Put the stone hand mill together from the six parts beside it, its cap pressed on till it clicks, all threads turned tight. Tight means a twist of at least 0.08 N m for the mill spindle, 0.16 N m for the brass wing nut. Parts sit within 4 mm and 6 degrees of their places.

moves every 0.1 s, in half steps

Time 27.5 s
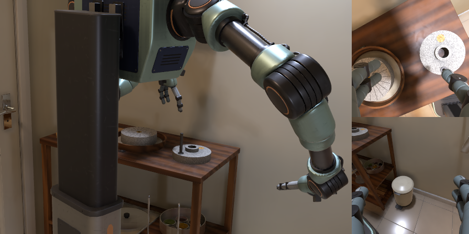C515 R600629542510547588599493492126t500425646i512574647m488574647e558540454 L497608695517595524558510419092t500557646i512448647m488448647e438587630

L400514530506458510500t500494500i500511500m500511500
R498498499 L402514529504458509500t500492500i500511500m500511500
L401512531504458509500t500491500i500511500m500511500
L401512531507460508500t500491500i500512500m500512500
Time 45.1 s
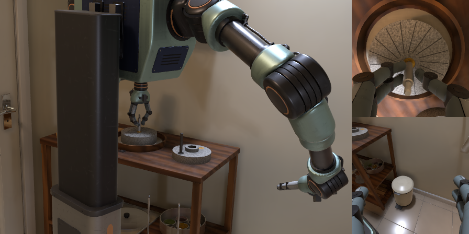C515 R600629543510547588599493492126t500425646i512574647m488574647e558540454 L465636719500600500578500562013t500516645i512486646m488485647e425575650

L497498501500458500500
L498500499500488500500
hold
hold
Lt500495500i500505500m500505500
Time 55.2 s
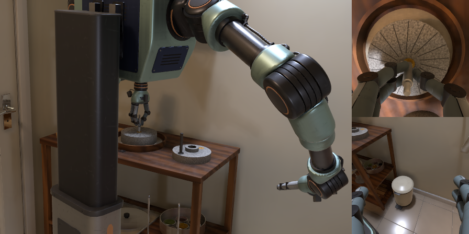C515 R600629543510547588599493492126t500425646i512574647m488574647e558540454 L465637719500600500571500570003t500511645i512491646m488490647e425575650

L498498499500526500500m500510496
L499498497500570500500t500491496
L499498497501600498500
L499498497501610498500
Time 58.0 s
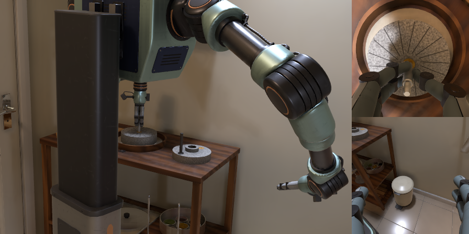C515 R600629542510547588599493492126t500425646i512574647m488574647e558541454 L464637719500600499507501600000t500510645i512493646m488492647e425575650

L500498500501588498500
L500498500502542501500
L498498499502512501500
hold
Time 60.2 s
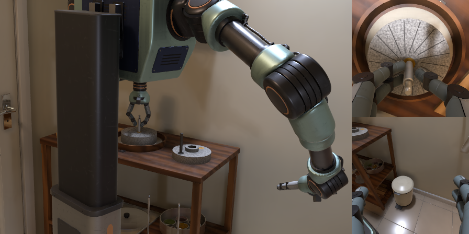C515 R600629543510547588599493492126t500425646i512574647m488574647e558540454 L464637718499600500400499492014t500516645i512485647m488485647e424575649

L497498496501390498500
L500500496501390498500
L499500497500388500500
L499498497498388499500
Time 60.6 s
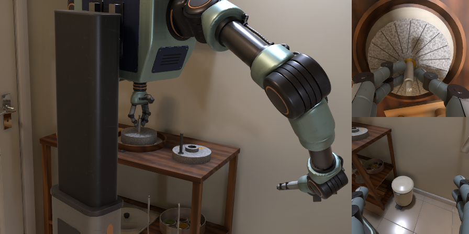C515 R600629542510547588599492492126t500425646i512574647m488574647e558540454 L464637718500600500439500421014t500516645i512485647m488485647e424576649

L501498498500388500500
L501498498500390500500
L501498498501388498500
L501498498500386500500
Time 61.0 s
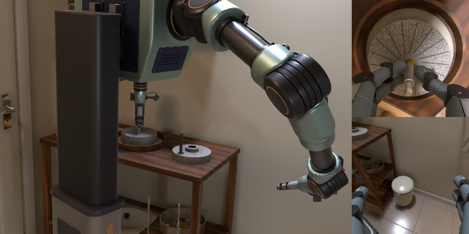C515 R600629543510547588599493492126t500425646i512574647m488574647e558540454 L465637718500600500508500400014t500516645i512485647m488485647e424576649

L501500498500390500500
L502498501500390500500
L499498502500388500500
L499498502500388500500
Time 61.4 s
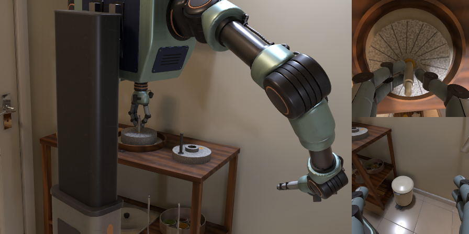C515 R600629543510547588599493492126t500425646i512574647m488574647e558540454 L465637718500600500585500447014t500516645i512485647m488485647e425575649

L499498502500390500500
L499498502500390500500
L499498502502390501500
L497498501502390501500
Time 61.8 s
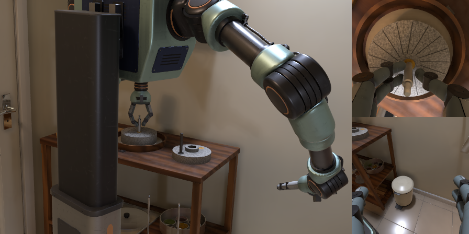C515 R600629543510547588599493492126t500425646i512574647m488574647e558540454 L465637718500600500596500527014t500516645i512485647m488485647e426575650

L497498501501386498500
L497500501500412500500
L497500501500456500500
L498498499
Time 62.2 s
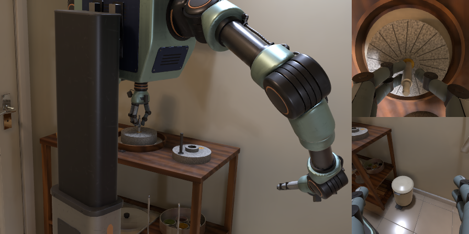C515 R600629543510547588599493492126t500425646i512574647m488574647e558540454 L465637719500600500571500571014t500516645i512485647m488485647e426575650

hold
hold
Lt500495500i500505500m500505500
hold
Lt500495500i500505500m500505500
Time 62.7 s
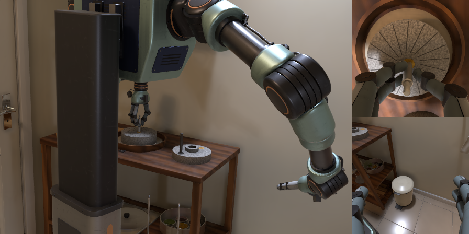C515 R600629542510547588599493492126t500425646i512574647m488574647e558540454 L465637719500600500571500570006t500512645i512488647m488488647e425575650

Lt500495500i500505500m500500499
Lt500498499i500502499m500503499
Lt500493496i500506497m500507497
Lt500490495i500508496m500510496
Lt500491496i500507497
L498498499500526500500t500491496
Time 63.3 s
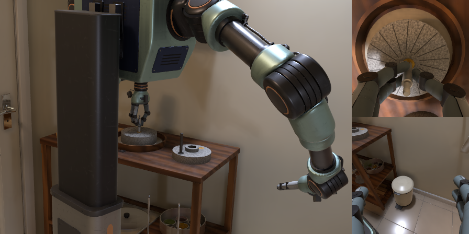C515 R600629543510547588599493492126t500425646i512574647m488574647e558540454 L465637719500600500571500570002t500510645i512491646m488489646e425575650

L499498497500570500500m500508497
L499498497500598500500
L497498496500610500500
L497498496500612500500
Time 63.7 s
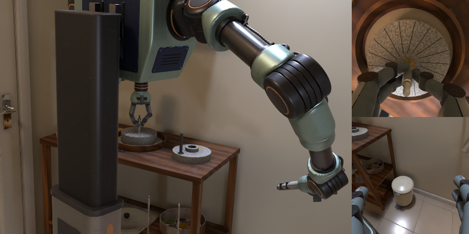C515 R600629542510547588599493492126t500425646i512574647m488574647e558540454 L465637718500600500599500512002t500510645i512491646m488490646e426575649

L497498496500610500500
L495498497500608500500t500489495i500507497m500509497
L495498497500610500500
L494498499500612500500i500508497m500510497
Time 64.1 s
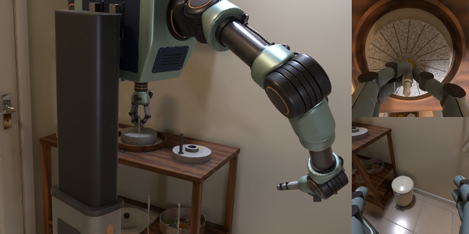C515 R600629542510547588599493492126t500425646i512574647m488574647e558540454 L465637718500600500583500444002t500510645i512492646m488490646e425576649

L494498499500612500500t500487494i500509496m500511496
L496498500500610500500
L495498502500612500500
L495498502498612499500
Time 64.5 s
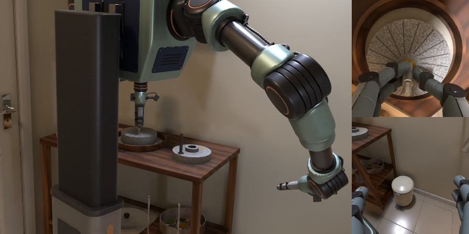C515 R600629542510547588599493492126t500425646i512574647m488574647e558540454 L465637717499600500503500400001t500510645i512493645m488491646e424576649

L495498502498612499500
L494498503501612498500
L495498504501612498500
L495498504500612500500
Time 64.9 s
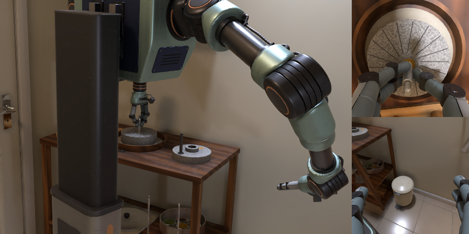C515 R600629542510547588599493492126t500425646i512574647m488574647e558540454 L464637717500600500428500431001t500510645i512493645m488491646e424576649

L497498505500614500500
L498498504500610500500
L500498504500610500500
L500498504501610498500
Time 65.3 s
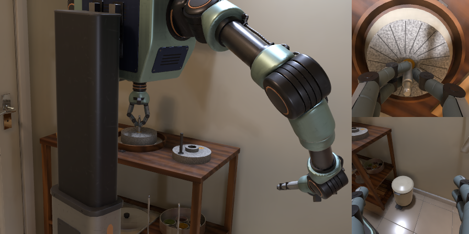C515 R600629542510547588599493492126t500425646i512574647m488574647e558540454 L464637718500600500400500508001t500510645i512493645m488491646e424575649

L500498504501612498500
L501498503500612500500
L503498504500612500500
L504498502500612500500
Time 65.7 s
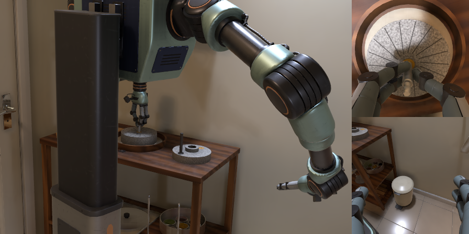C515 R600629542510547588599492492126t500425646i512574647m488574647e558541454 L464637719500600500431500572001t500509645i512492645m488491646e425575650

L502498501500612500500
L503498499500612500500
L503498499501610498500
L501498498501588498500
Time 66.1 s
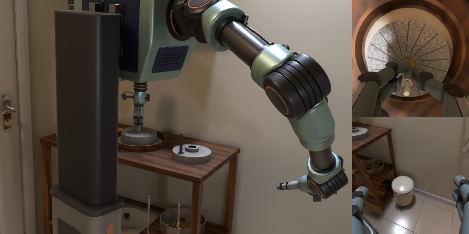C515 R600629543510547588599493492126t500425646i512574647m488574647e558540454 L465637719500600500518500598001t500509645i512492646m488491646e425575650

L501498498500542500500
L498498499t500489495i500507497m500508496
L498498499t500492496i500505498m500507497
hold
Lt500493496i500505498m500506497
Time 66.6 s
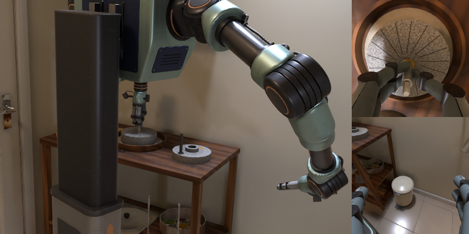C515 R600629543510547588599493492126t500425646i512574647m488574647e558540454 L465637719500600500536500593001t500510645i512492646m488490646e426575650

Lt500498499i500500499m500502499
Lt500504501i500495501m500497500
Lt500506501i500494501m500495500
Lt500506501i500494501m500495500
Li500495501m500496500
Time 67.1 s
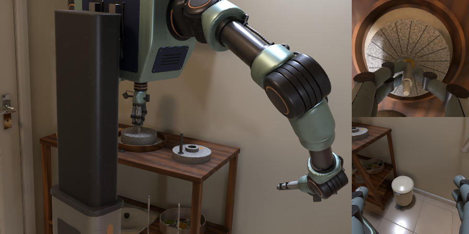C515 R600629543510547588599493492126t500425646i512574647m488574647e558540454 L465637719500600500536500593013t500516646i512486647m488486646e426575650

Lt500501500
Li500499500m500500501
L498498499500476500500i500501500m500501500
L496498498500430500500
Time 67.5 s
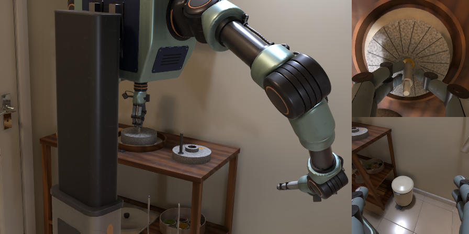C515 R600629543510547588599493492126t500425646i512574647m488574647e558540454 L465637719500600500522500597014t500516646i512485647m488485647e426575650

L496498498500400500500
L495498497500390500500
L495498497500390500500
L495500497500388500500
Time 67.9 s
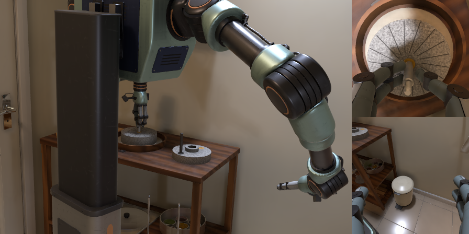C515 R600629543510547588599493492126t500425646i512574647m488574647e558540454 L464637719500600500444500583014t500516646i512485647m488485646e425575650

L496498498500390500500
L496498498500388500500
L497498496500388500500
L497498496500390500500
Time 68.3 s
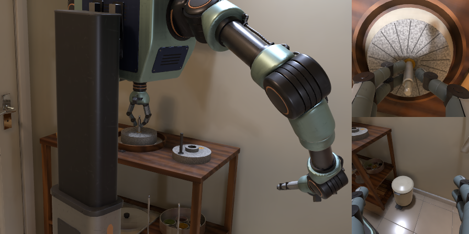C515 R600629543510547588599493492126t500425646i512574647m488574647e558540454 L464637718500600500403500523014t500516646i512485647m488485646e424575649

L497498496500390500500
L499498497500388500500
L499498497500392500500
L500498496500390500500
